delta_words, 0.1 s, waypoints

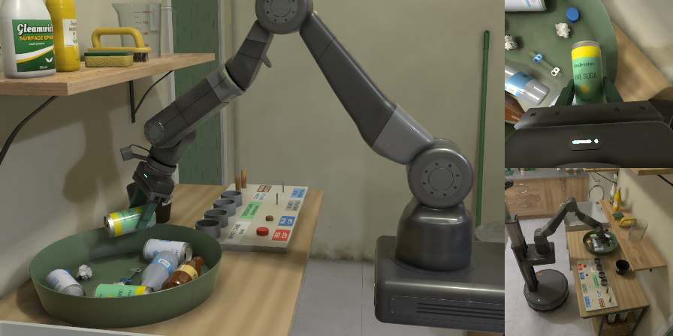R -271 432 1260, -44 90 -1, -51 -24 83, 51. Base. Camera 538, 0 24 97, 100 1 0

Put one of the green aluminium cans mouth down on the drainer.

R right 46 up 33 away 12 tipaway 8 ccw 6 tipright 7 close 3 B501500500
